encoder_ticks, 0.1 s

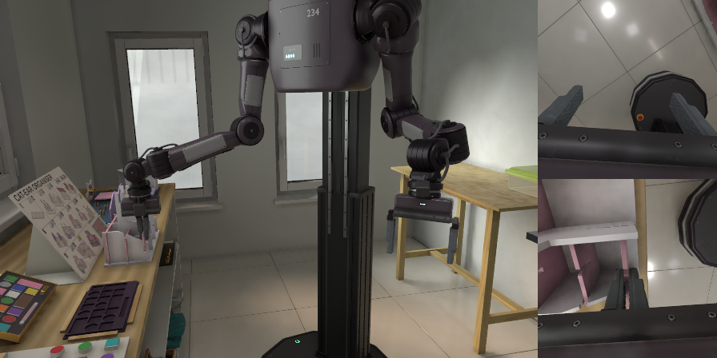R joints 8 -2 30 72 25 -77 76, 414 -411 819, 0 0 -100, -76 65 0, 4. L joints -30 -8 43 116 -62 -68 31, 245 370 903, 17 3 -99, 17 -99 0, 110. Torso joints 920. Base. Camera 1045 625 1251, -75 -62 -22, -64 77 -3
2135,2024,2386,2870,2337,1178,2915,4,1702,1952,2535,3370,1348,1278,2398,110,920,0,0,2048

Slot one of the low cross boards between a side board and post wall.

2138,2022,2391,2859,2333,1188,2915,0,1702,1952,2535,3369,1348,1278,2398,110,920,0,0,2048
